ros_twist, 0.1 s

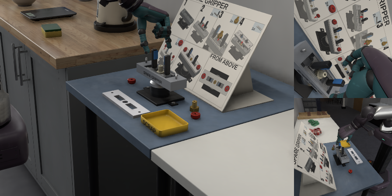R 617 148 160, 5 -40 -91, 99 14 -1, 45, tips 15 5 125, 15 88 126, 6 43 74, -10 40 66, -21 39 60. Base. Camera -121 -1021 577, 47 79 -39, 86 -51 1

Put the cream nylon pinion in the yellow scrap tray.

twist: {linear: {x: 0.008, y: -0.004, z: -0.023}, angular: {x: 0.00, y: 0.00, z: 0.00}}
gripper: {position: 0.045}
thumb: {thumb_x: 0.000, thumb_y: 0.000, thumb_z: 0.000}
index: {index_x: 0.000, index_y: 0.000, index_z: 0.000}
middle: {middle_x: 0.000, middle_y: 0.000, middle_z: 0.000}
ring: {ring_x: 0.000, ring_y: 0.000, ring_z: 0.000}
little: {little_x: 0.000, little_y: 0.000, little_z: 0.000}
cmd_vel: {linear: {x: 0.000, y: 0.000}, angular: {z: 0.00}}
